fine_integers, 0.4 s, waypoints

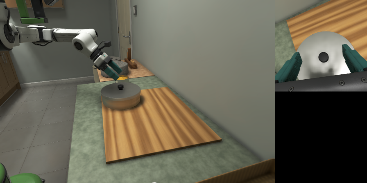R 763 124 165, 68 -18 -71, -26 -97 0, 94. Base. Camera 708 -684 429, 18 89 -41, 98 -20 -2
76335,12351,16520,27957,-3721,11500,9400,0,0,0

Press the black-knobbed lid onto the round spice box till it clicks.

75711,12475,20321,27951,-3735,11495,9400,2,-1,-1
